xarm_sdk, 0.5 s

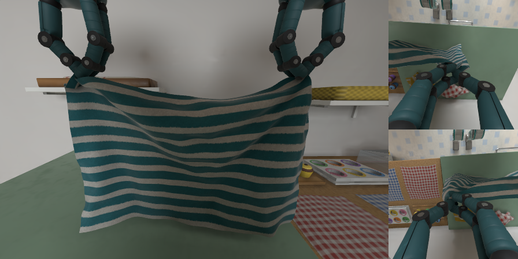R 422 -166 1135, 0 1 -100, 0 100 1, 0, tips 0 -6 144, 12 6 146, -12 -1 144. L 422 171 1135, 1 1 -100, -1 100 1, 0, tips 0 6 144, 12 -2 146, -12 5 144. Base. Head 0 14. Camera 202 0 1095, 97 0 -25, 0 -100 0
right.set_servo_cartesian([422.4, -166.5, 1135.4, 179.7, 0.3, -179.7])
right.set_gripper_position(0)
right.move_thumb(0.0, -5.8, 144.2)
right.move_index(11.5, 5.6, 145.7)
right.move_middle(-11.5, -1.4, 143.7)
left.set_servo_cartesian([421.7, 170.7, 1134.5, 179.2, 0.9, -179.4])
left.set_gripper_position(0)
left.move_thumb(0.0, 6.4, 143.8)
left.move_index(11.5, -2.3, 145.9)
left.move_middle(-11.5, 5.5, 143.7)
base.move(0.0, 0.0, 0.0)
head.move(-0.1, 14.4)

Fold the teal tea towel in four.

right.set_servo_cartesian([422.7, -166.2, 1135.6, 179.7, 0.3, -179.7])
right.move_thumb(0.0, 13.2, 133.4)
right.move_index(11.5, -10.4, 138.3)
right.move_middle(-11.5, -11.9, 137.8)
left.set_gripper_position(1)
left.move_thumb(0.0, -11.3, 133.8)
left.move_index(11.5, 13.5, 137.9)
left.move_middle(-11.5, 15.9, 137.4)
base.move(0.1, 0.2, 0.0)
head.move(-0.1, 14.5)
